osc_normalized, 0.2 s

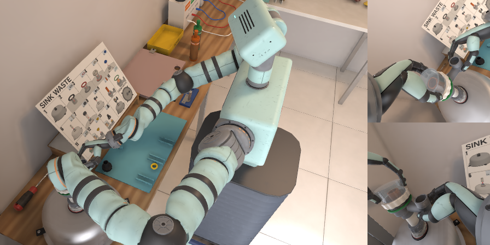R 466 341 1007, 0 91 -42, 100 0 0, 24, tips 13 17 105, 18 52 105, 3 55 105. L 461 422 1063, 0 -1 -100, -96 27 0, 54, tips 13 -8 104, 20 -75 105, 5 -75 105. Base. Camera 30 681 1839, 19 -61 -77, -93 -37 6

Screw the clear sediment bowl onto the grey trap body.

[0.000, 0.000, 0.000, 0.000, 0.000, 0.000, 0.77, 0.000, 0.000, 0.000, 0.000, 0.000, 0.000, 0.000, 0.000, 0.000, 0.004, 0.005, 0.002, -0.008, -0.006, -0.556, 0.02, 0.000, 0.000, 0.000, 0.000, 0.000, 0.000, 0.000, 0.000, 0.000, 0.000, 0.000, 0.000]
